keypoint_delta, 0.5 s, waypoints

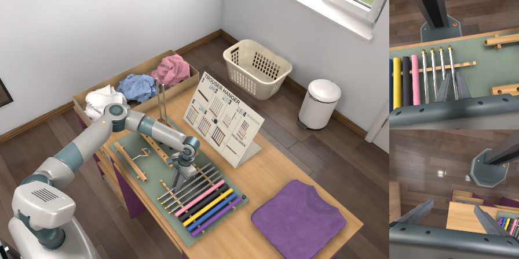R 119 1130 153, 0 100 0, -62 0 79, 128. L -88 1411 795, -27 94 -21, -62 0 78, 17. Base. Camera 1442, 0 78 63, 100 0 0

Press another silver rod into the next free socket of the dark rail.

R499500500501499500501500500 L500493502510501487489500514 B500500499
